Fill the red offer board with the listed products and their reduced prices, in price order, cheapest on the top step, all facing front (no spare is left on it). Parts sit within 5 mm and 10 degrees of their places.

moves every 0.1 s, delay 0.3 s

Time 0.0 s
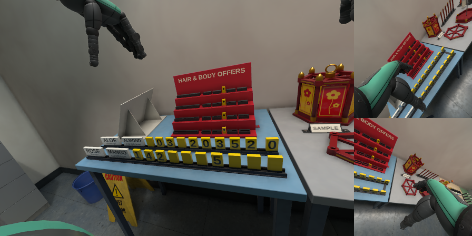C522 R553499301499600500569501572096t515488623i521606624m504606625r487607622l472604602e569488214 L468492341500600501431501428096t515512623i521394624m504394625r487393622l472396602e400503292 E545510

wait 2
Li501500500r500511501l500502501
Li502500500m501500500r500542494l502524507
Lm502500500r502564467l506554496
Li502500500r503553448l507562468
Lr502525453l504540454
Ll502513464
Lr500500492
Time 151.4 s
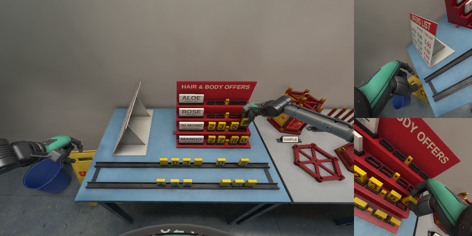C546 R587635373501600502501498600007t515536624i524558625m506557625r490543556l478542551e612559271 L406621319500600501498501400005t515461624i521418625m506463572r490460566l478461560e371531227 E500546

R500501500t500508497i499496498m500495498
R501505499t500508498i499497499
R502509498t500507498m500496498
R502509498t500508498m500495498
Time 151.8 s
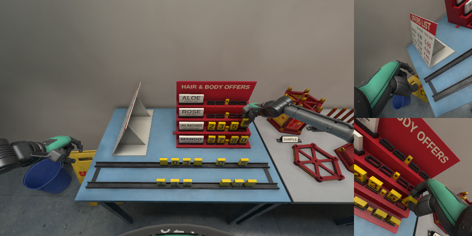C546 R588635373501600503501497600008t515535624i524558625m506557625r490543556l478542551e612560271 L406621319500600501498501400005t515461624i521418625m506463572r490460566l478461560e371531228 E500546

R500508499
R499509499501500499500m499496498
R499510499502499498500t500507498
R499507499i500498499
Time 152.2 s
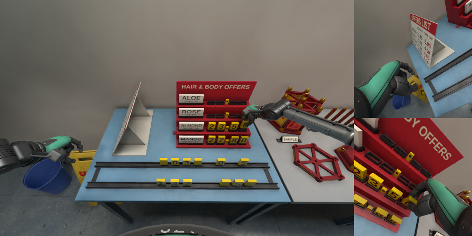C546 R588639373501600503501497600008t515535624i523558625m507557625r490543556l478542551e611561271 L406621319500600501498501400005t515461624i521418625m506463572r490460566l478461560e371531228 E500546

R499504500500500499500l500500501
Rr500500501
Rt500508498i499497499
Rt501509497
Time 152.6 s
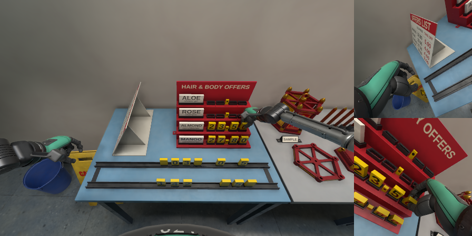C546 R588641373503600505500495600008t514535624i524558625m506557625r490543556l478542551e611562271 L406621319500600501498501400005t515461624i521418625m506463572r490460566l478461560e371531228 E500546

Rt501510497i499496499r500500499l501500499
Rt500508498i500497499m500497499l500500499
Rt500502500i500499500m500499500r500500499l500500499
Rt500499500i500501500m500501500r500500501l500500501
Rt500499500i500502500m500502500r500500501l500500501
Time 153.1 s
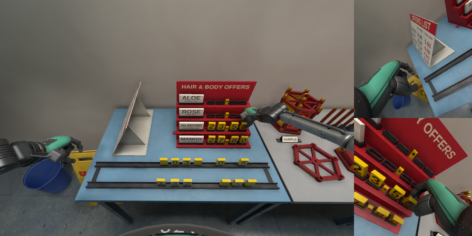C546 R588641373503600505500495600008t515535624i523558625m506557625r490543556l478542551e611562271 L406621319500600501498501400005t515461624i521418625m506463572r490460566l478461560e371531228 E500546

Rt500498500i500503500m500503500
Ri500503500m500504500
R500502500t500495500i500506500m500509501r500500501l500499501
Rt500492499i500508500m500514501r500499502l500500503
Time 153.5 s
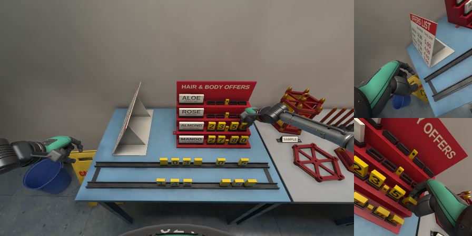C546 R588641373503600505500495600011t514532625i523559625m506557624r490542557l478542552e611562271 L406621319500600501498501400005t515461624i521418625m506463572r490460566l478461560e371531228 E500546

Rt500494499m501517502r500498506l501498504
Rm501517503l501499503
Ri500503500m501516503r500500504l501498504
Rm501515504r500500503
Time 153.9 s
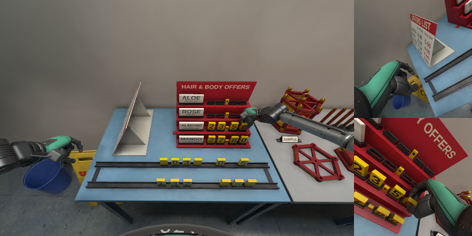C546 R588641373503600504500496600022t514526624i523566625m506561623r490542558l477541553e611562272 L406621319500600501498501400005t515461624i521418625m506463572r490460566l478461560e371531228 E500546

R500502502m501515504l501499503
R500498502t501500501i501502501m501516505r500500502
R500492502i500501501r500500502
R500482502m501514503l500500501
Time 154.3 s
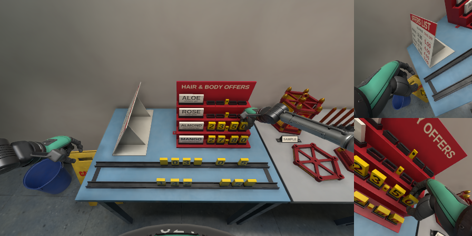C546 R588641373503600505500495600027t514525624i523568625m506565623r490541564l478539558e611562272 L406621319500600501498501400005t515461624i521418625m506463572r490460566l478461560e371531228 E500546

R500475500500498500500i500499500m500511502
R499478497500494500500m500502501
R498489491499489500500m499491499
R498498483499479500500m499488498
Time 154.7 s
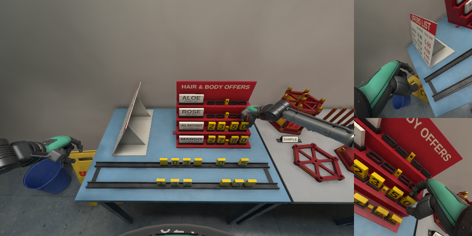C546 R588634372503600504499496600036t515525625i524570626m507581627r490541566l479539560e613560269 L406621319500600501498501400005t515461624i521418625m506463572r490460566l478461560e371531227 E500546

R498503477499470500500
R498505474499466500500
R497505475499465500500
R497505474499464500500
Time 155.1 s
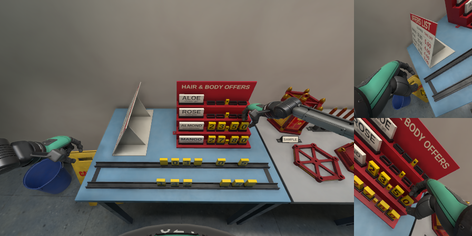C546 R587632367503600504478497597031t515525625i524569626m506572626r490541566l479539560e616557267 L406621319500600501498501400005t515461624i521418625m506463572r490460566l478461560e371531228 E500546

R496505474499463501500
R496505473499463501500
R496505473499462501500e497504504
R496505473499462500500
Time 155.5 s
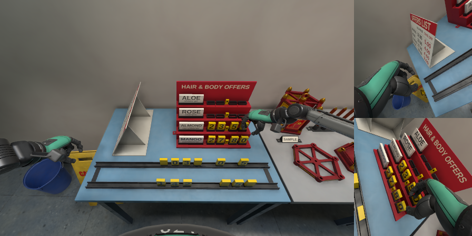C546 R586634357501600504433498575030t515525625i524569626m506570625r490541566l479539560e618556263 L406621319500600501498501400005t515461624i521418625m506463572r490460566l478461560e371531228 E500546

R496505474499463500500
R496506473499463500500
R497506473499463500500
R496506473498463499500
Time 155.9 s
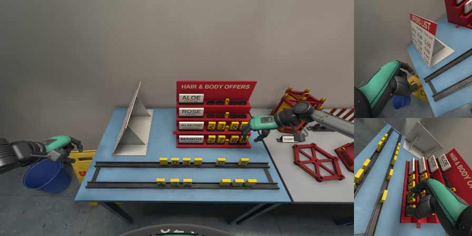C546 R583636344499600503403498524030t515525625i524569626m506570625r490541566l479539560e617558264 L406620319500600501498501400005t515461624i521418625m506463572r490460566l478461560e371531227 E500546

R496505473498463499500
R496505472499463499500
R497506472499463499500e495499508
R496506473499463499500
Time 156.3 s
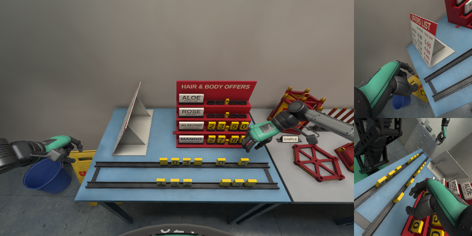C546 R582638335498600501402498478030t515525625i524569626m506570625r490541566l479539560e615560266 L406620319500600501498501400005t515461624i521418625m506463572r490460566l478461560e371531227 E500546

R496505474499463499500
R496506473499463498500
R496505473500463499500
R496505473500463499500
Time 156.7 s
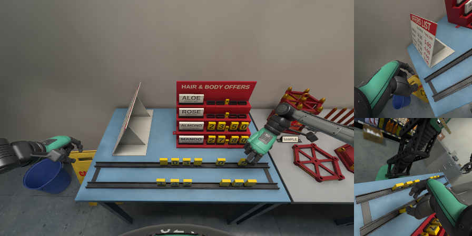C546 R580641322498600500432498427030t515525625i524569626m506570625r490541566l479539560e612561270 L406621319500600501498501400005t515461624i521418625m506463572r490460566l478461560e371531228 E500546

R497506474500464499500
R497511478500470499500
R497516484500478500500
R498513491499488500500
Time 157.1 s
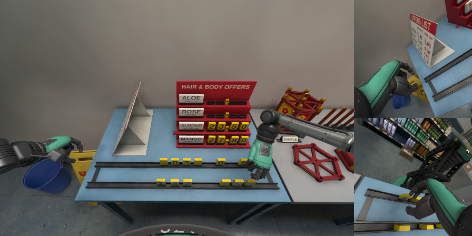C546 R579643311500600500478499402030t515525625i524569626m506570625r490541566l479539560e612561269 L406621319500600501498501400005t515461624i521418625m506463572r490460566l478461560e371531228 E500546

R500507496
hold
R500501500500500500500
hold
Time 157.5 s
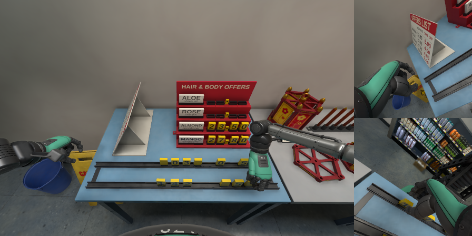C546 R578648306500600499499499400030t515525625i524569626m506570625r490541566l479539560e612563269 L406621319500600501498501400005t515461624i521418625m506463572r490460566l478461560e371531228 E500546

hold
R499509500502501500500t500503500i500496500m500497500e499500502
R499518499503501500500t500509500i500490500m500492500
R499518499t500511500i500493500m500488500
R499511499t500506500i500493500m500494500
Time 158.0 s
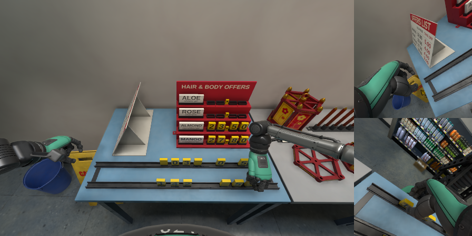C546 R578650306500600500499500400029t515525625i524569626m506569625r490541566l479539560e611563270 L406621319500600501498501400005t515461624i521418625m506463572r490460566l478461560e371531228 E500546

R500504500t500505499i500496499m500495499
Rt500506498i499494499r500500499l500500499
R500500500t501512496i499492498m500495498r500500497l500500498
Rt501516495i498491497m500493497l501500497
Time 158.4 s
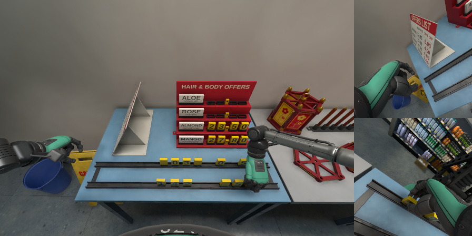C546 R577655306500600501498501400011t515534625i524560626m506560626r490541566l479539560e610565270 L406621319500600501498501400005t515461624i521418625m506463572r490460566l478461560e371531228 E500546

R500498500t501514495r500500497
R500495500t501512496i498493497r500500497l501501497
R500488500t502510497i499494498m500495498
R500480502500502500500t502509497i499495498r500500497l500500498
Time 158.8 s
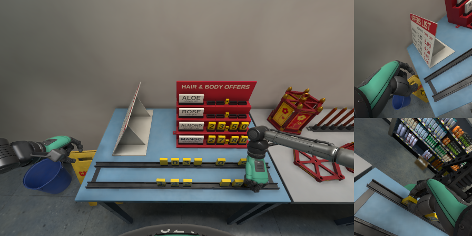C546 R577655306500600501498501400007t515536624i524557626m506559625r490541564l479539557e610565270 L406621319500600501498501400005t515461624i521418625m506463572r490460566l478461560e371531228 E500546

R496476510500511500500r500500497l500500498
R493476519500521500500t501508497m499496498l500500498
R490480525499528500500t501508498i499495499r500501497l500501498
R489484529499532501500l500501498
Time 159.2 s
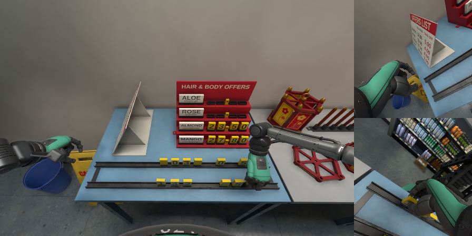C546 R577648308500600502492502400008t515536624i524558625m507558625r490540560l479539554e612562269 L406621319500600501498501400005t515461624i521418625m506463572r490460566l478461560e371531228 E500546

R488487530500533501500t501511497i499494498m500495498
R488488529500533500500m500496498r499501498l500501499e497498506
R488487529500533500500t501509497l500501499e498497504
R488487529501533501500t501508498i499495499m500497499r499501499e499499503
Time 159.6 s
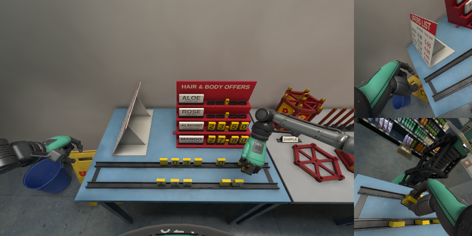C546 R573641318500600501456501410008t515535624i523558626m506558625r491541557l479540552e611562271 L406621319500600501498501400005t515461624i521418625m506463572r490460566l478461560e371531227 E500546

R488487529501533501500r500501499e501498500
R489487529500533501500r500501500e501498500
R489487530500533501500t501507498i500496498e502496498
R488487529501533501500t501505498m500498499r500500501l501500501
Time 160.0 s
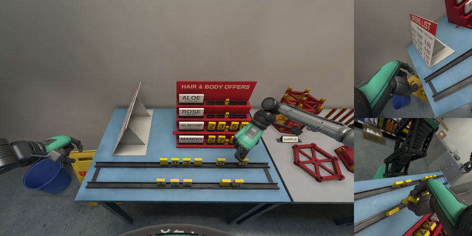C546 R567636331501600500416501446008t515535624i523558626m506558625r490542556l478542551e609561274 L406621319500600501498501400005t515461624i521418625m506463572r490460566l478461560e371531228 E500546

R488487529501533500500t501504499i500498499r500499502l501499502
R488487529500533500500r500499503l501499503
R488487529500533500500t501507498i499497499m500497499
R488487529501533500500t501508498i499495499r500501500l500500501
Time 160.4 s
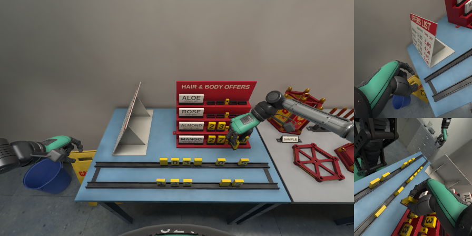C546 R563631342500600500401500485008t515535624i524558625m506559625r490543557l478542551e610560274 L406621319500600501498501400005t515461624i521418625m506463572r490460566l478461560e371531227 E500546

R488487529501533500500l500501499
R488487529501533500500r500501498
R488487529501534500500t500507498i499496498
R487487528501534500500t500505499i499497499e496491510
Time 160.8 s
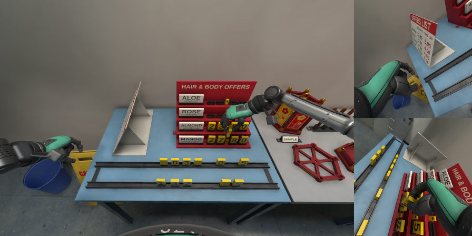C546 R559626355500600499405501532008t516535624i524558626m506559625r490542559l479541554e610559274 L406621319500600501498501400005t515461624i521418625m506463572r490460566l478461560e371531227 E500546

R487487529501533500500t501504499m500498499r500499501l500499501e493491513
R488487529501533500500r500499502
R488488529501533500500t501504499i500498499r500499503l501499502
R488488529501533499500t500503499l501499502
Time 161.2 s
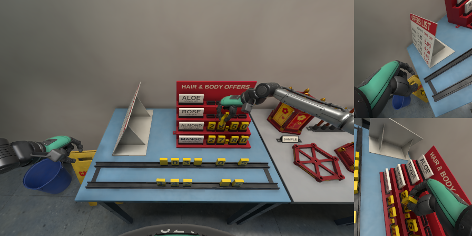C546 R553620369500600499436501577009t515535625i524558626m507559625r490543558l478541553e608556278 L406621319500600501498501400005t515461624i521418625m506463572r490460566l478461560e371531228 E500546

R488490530501533499500m500499499r500499502
R488495528500532499500r500499502l500500502
R492510520500524499500t501506498i499497499m499498499r500500501l500500501
R495523512501514499500t501508498i499496499m499497499r500500499l500500499
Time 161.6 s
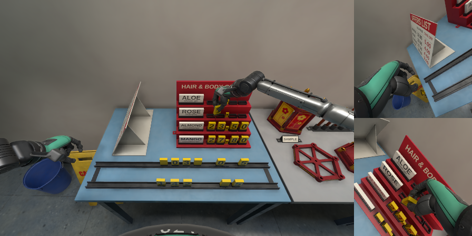C546 R548615381500600500478500597009t515534625i524558626m507558625r490541561l479540555e600556286 L406620319500600501498501400005t515461624i521418625m506463572r490460566l478461560e371531227 E500546

R499523504t501509498i499495499m499496499r500500497l500501498
R500511501t501510497i499494498m500495498r500500497
R501503499500500499500r500501497l501501498
Rt501508498i499495499m500497499l500501498
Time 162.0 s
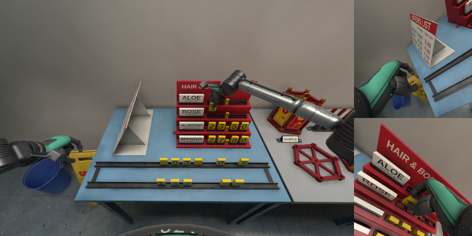C546 R546621387500600500501500600008t515535624i524558626m506559625r490541561l479540555e593558291 L406621319500600501498501400005t515461624i521418625m506463572r490460566l478461560e371531227 E500546

Rt501506498i499497499
hold
Rt501504499i500497499m500498499r499500501l501499501
R500504499i500498499r500500502l501499502
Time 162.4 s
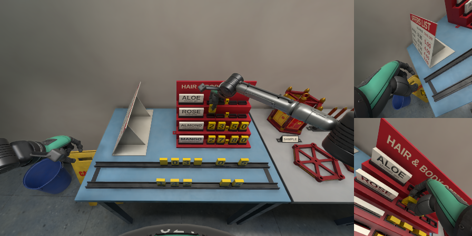C546 R546622387501600500501500600008t515535624i524558626m506558625r490542558l478541553e591560291 L406620319500600501498501400005t515461624i521418625m506463572r490460566l478461560e371531227 E500546

R500508499t501505499i500497499
R500510499e499500500
R500509499
R500508499501500500500
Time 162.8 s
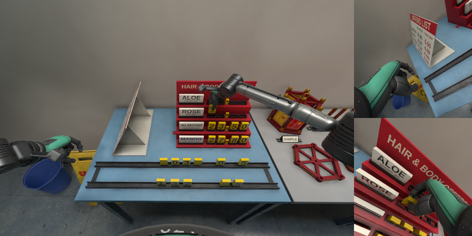C546 R546623387501600500501500600009t516535625i524558626m506558625r490542559l479541554e591560291 L406620319500600501498501400005t515461624i521418625m506463572r490460566l478461560e371531227 E500546

R499509499502501501500
R500507499
R500504499
R501504499500500500500
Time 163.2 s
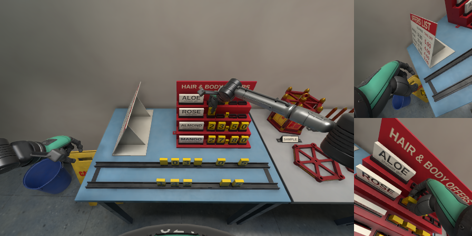C546 R546628386501600501502499600009t516535625i524558626m506558625r490542560l479541554e591561291 L406621319500600501498501400005t515461624i521418625m506463572r490460566l478461560e371531227 E500546

hold
hold
Rt500503499i500499500m500499500
Rt500501500i500499500m500501500
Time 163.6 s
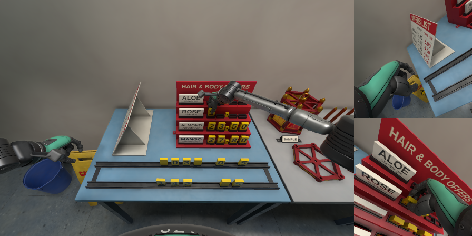C546 R546628387500600503502497600009t516535625i524558626m506558625r490542560l479541554e591562291 L406621319500600501498501400005t515461624i521418625m506463572r490460566l478461560e371531228 E500546

R500503499t500499500i500501500
Rt500498500i500502500m500502500
Rt500498500i500503500m500503501
Rt500497500i500503500m500504501
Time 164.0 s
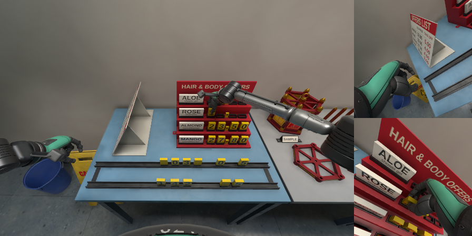C546 R546628387500600503502497600010t516534625i525558626m506558625r490542560l479541554e591562291 L406621319500600501498501400005t515461624i521418625m506463572r490460566l478461560e371531228 E500546

Rt500492500i500509500m500512501r500500502l500500502
Rm500515501r500500503
Ri499506499m500516501r499500503
Ri499504500m500517503l500500502
